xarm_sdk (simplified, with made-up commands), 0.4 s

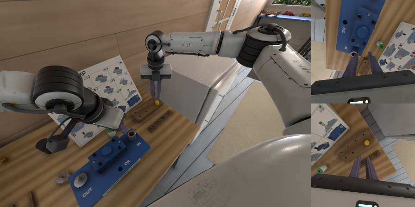R 538 -219 918, 0 0 -100, -40 -92 0, 17. L 402 -5 945, 23 -20 -95, 65 76 0, 36. Base. Camera 143 -34 1311, 63 -29 -72, -42 -91 0
right.set_servo_cartesian([537.7, -219.2, 918.2, -180.0, 0.0, -23.6])
right.set_gripper_position(114)
left.set_servo_cartesian([401.9, -4.8, 945.0, -179.9, 17.4, 139.4])
left.set_gripper_position(241)
base.move(0.0, 0.0, 0.0)

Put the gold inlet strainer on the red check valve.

right.set_servo_cartesian([537.7, -219.0, 918.2, -180.0, 0.0, -23.7])
left.set_servo_cartesian([445.1, 83.2, 957.6, -179.9, 11.7, 139.3])
base.move(-0.2, 0.0, 0.0)
